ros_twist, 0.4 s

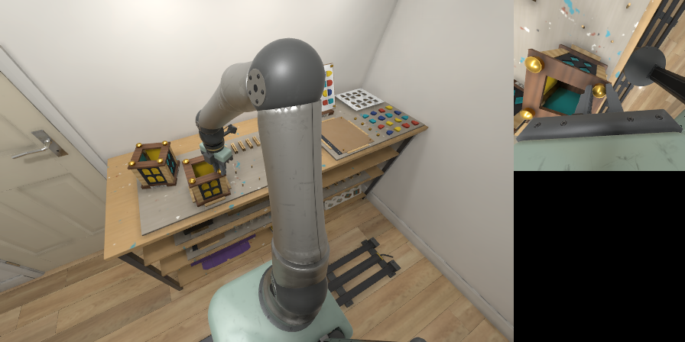R 496 31 169, 0 0 -100, -88 -48 0, 23. Base. Camera 2 116 727, 58 -29 -76, -44 -90 0

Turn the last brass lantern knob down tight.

twist: {linear: {x: 0.000, y: 0.000, z: 0.000}, angular: {x: 0.00, y: 0.00, z: -2.03}}
gripper: {position: 0.017}
cmd_vel: {linear: {x: 0.000, y: 0.000}, angular: {z: 0.000}}
